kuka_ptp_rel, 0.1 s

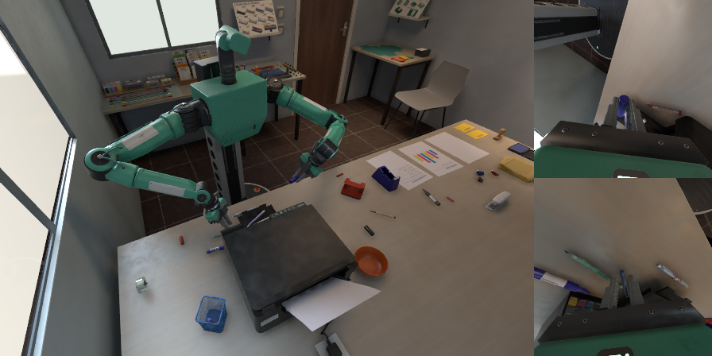R joints 91 76 -123 129 -123 42 27, 453 -308 29, 33 26 -91, -62 78 0, 18. L joints 64 32 -65 100 -78 91 -19, 508 54 151, -37 -42 -83, 91 1 -42, 17. Torso joints 579. Base. Camera 1121 -571 927, -60 44 -67, 61 80 -2

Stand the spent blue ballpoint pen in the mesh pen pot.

R: PTP_REL {A1 -0.88, A2 -0.81, A3 0.11, A4 -0.61, A5 -0.93, A6 -0.47, A7 0.90}
L: GRIP(8.5)
